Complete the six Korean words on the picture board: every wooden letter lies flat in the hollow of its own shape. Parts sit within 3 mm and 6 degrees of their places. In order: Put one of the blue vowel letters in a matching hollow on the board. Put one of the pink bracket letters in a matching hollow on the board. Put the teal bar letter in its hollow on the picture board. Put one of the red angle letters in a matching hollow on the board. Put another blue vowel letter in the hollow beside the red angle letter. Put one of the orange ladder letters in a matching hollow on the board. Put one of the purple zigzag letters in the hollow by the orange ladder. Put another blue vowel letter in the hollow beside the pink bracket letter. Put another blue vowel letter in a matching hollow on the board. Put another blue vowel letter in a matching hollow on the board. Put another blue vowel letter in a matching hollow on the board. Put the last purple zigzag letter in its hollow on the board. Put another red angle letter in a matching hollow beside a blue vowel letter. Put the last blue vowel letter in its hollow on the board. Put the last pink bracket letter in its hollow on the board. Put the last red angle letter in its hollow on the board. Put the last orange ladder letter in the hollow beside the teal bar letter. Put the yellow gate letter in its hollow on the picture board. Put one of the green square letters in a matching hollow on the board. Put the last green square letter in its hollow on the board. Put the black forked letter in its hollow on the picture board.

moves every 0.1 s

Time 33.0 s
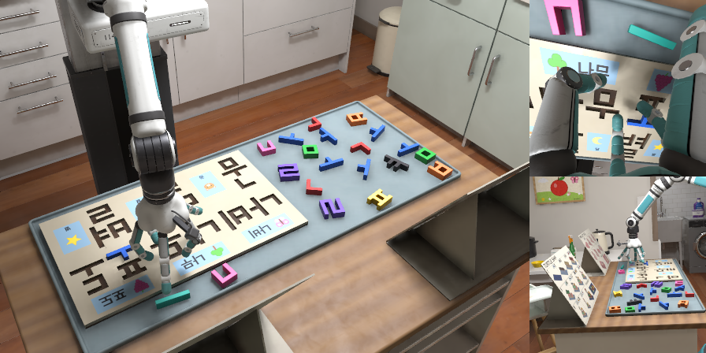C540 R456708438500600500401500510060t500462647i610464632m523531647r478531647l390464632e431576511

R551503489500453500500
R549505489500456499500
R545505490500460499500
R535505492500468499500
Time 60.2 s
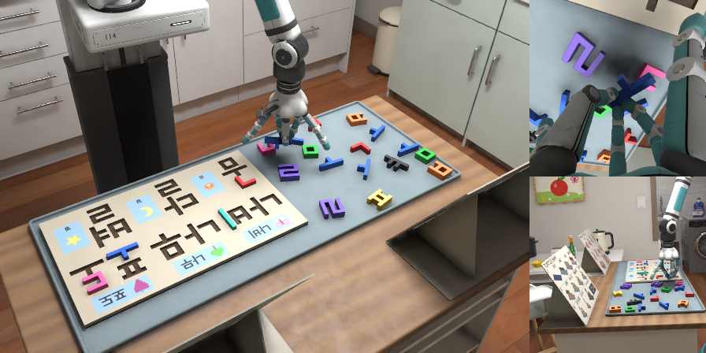C540 R515707534500600500505500600010t500488647i604466637m508511647r492511647l394465635e470557558

R448500474500464500500
R451502475500467500500
R455505477499470501500
R464508482499476501500
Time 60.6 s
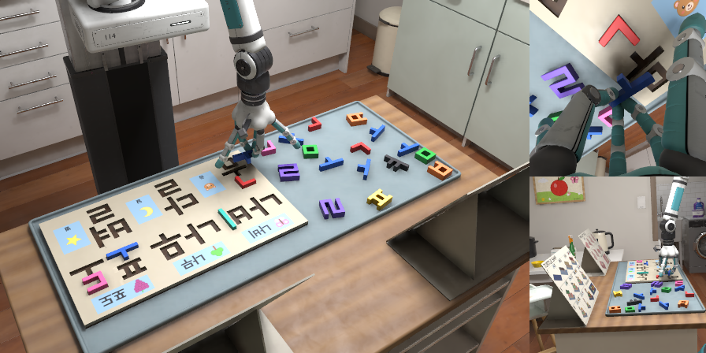C540 R495709523500600500458500591010t500488647i604466637m508511647r493511647l394465635e461553549

R473510487500482500500
R483510493500490500500
R492508497499495500500
R497506499
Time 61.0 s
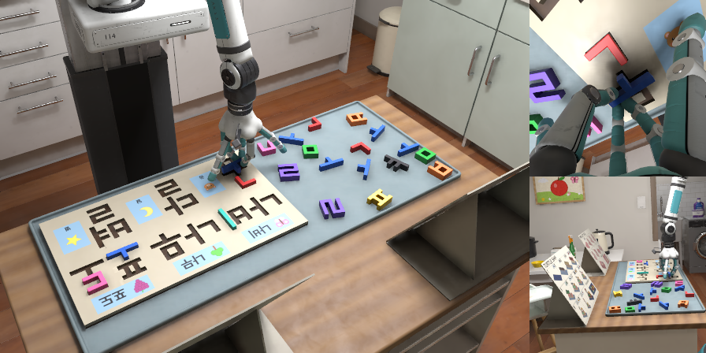C540 R489713520500600500446500584010t500488647i604466637m508511647r493511647l394465635e460555545

R498504500
R499501500
hold
hold
R500499501498501502500
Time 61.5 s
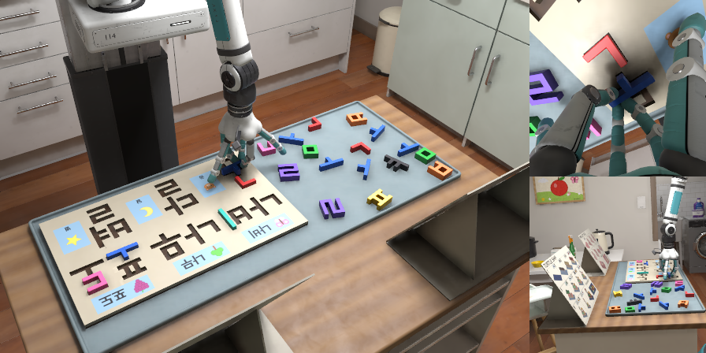C540 R489714520500600500446500584010t500488647i604466637m508511647r493511647l394465635e460556544

R501500501497502503500t500503498r500498499
R500501501
R499501501
R498502501
